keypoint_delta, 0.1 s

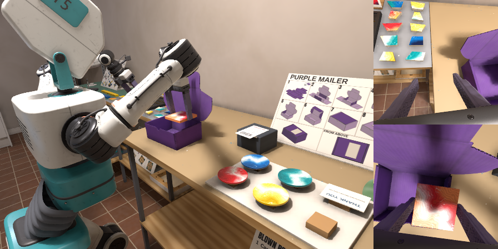R -49 325 995, 10 99 9, 68 -1 -73, 99. L -266 299 1238, 46 86 22, 67 -18 -72, 84. Base. Camera 460, -3 35 94, 100 8 0

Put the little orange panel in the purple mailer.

R463507541506500495493501509 L500500500500500500500500500 B500500500
